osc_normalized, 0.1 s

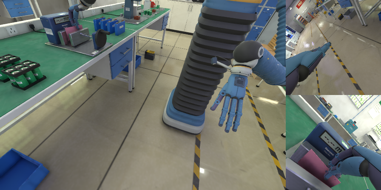R 406 -921 913, -4 -21 -98, -8 -97 21, 0, tips 15 35 144, 23 48 142, 6 47 142, -10 46 138. L 679 18 799, 0 0 -100, -100 0 0, 31, tips 62 -120 83, 27 -161 111, 4 -172 117, -18 -162 112. Camera 1154 -184 1181, -72 -21 -67, -35 93 8

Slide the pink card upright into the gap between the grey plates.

[0.002, 0.000, -0.032, 0.006, -0.001, -0.035, 1.00, 0.000, 0.000, 0.000, 0.000, 0.000, 0.000, 0.000, 0.000, 0.000, 0.000, 0.000, 0.000, -0.001, 0.003, 0.001, 0.000, 0.000, 0.000, 0.47, 0.000, 0.000, 0.000, 0.000, 0.000, 0.000, 0.000, 0.000, 0.000, 0.000, 0.000, 0.000]
